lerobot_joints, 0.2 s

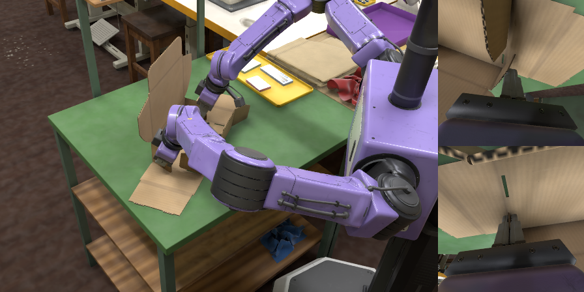R joints 126 38 39 106 -74 -55 79, 566 -214 19, 37 -2 -93, 5 100 0, 7. L joints 115 26 57 96 -72 -51 81, 591 48 53, 40 -25 -88, 8 97 -24, 0. Torso joints 594. Base. Camera 226 894 884, 18 -74 -65, -96 -26 3
{"right_j1.pos": 126.3, "right_j2.pos": 38.4, "right_j3.pos": 38.5, "right_j4.pos": 105.5, "right_j5.pos": -74.2, "right_j6.pos": -55.4, "right_j7.pos": 79.0, "right_grip.pos": 7, "left_j1.pos": 115.1, "left_j2.pos": 26.4, "left_j3.pos": 56.8, "left_j4.pos": 95.6, "left_j5.pos": -72.5, "left_j6.pos": -50.9, "left_j7.pos": 80.6, "left_grip.pos": 0, "t1.pos": 594.2, "forward.pos": 0.0, "left.pos": 0.0, "turn_left.pos": 0.0}

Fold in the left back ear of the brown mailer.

{"right_j1.pos": 124.2, "right_j2.pos": 37.8, "right_j3.pos": 38.3, "right_j4.pos": 104.0, "right_j5.pos": -73.8, "right_j6.pos": -55.0, "right_j7.pos": 77.8, "right_grip.pos": 0, "left_j1.pos": 117.2, "left_j2.pos": 14.1, "left_j3.pos": 55.7, "left_j4.pos": 90.6, "left_j5.pos": -68.9, "left_j6.pos": -60.5, "left_j7.pos": 87.3, "left_grip.pos": 0, "t1.pos": 592.9, "forward.pos": 0.0, "left.pos": 0.0, "turn_left.pos": 0.0}
